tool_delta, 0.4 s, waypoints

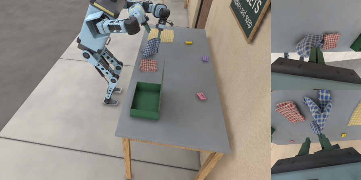R 114 732 1438, 50 84 -20, 17 14 98, 40. L 200 799 1430, -19 94 -28, -15 -31 -94, 2. Base. Camera 973, 0 71 70, 100 0 0

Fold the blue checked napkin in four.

R504473496494505480500 L502505480499502484498 B500499500
